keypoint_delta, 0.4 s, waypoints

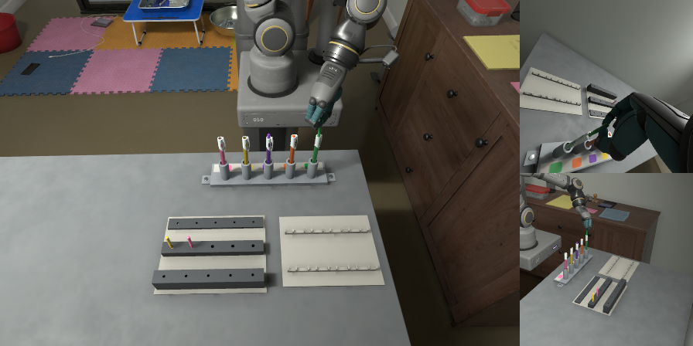R 107 433 456, -6 99 -10, -63 -12 -77, 0, tips 14 30 90, 16 45 92, 6 36 59. Base. Camera 602, -1 79 62, 100 2 0

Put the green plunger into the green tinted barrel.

R500528502503501503497499497t500501500i501498499m500500500 B500500500
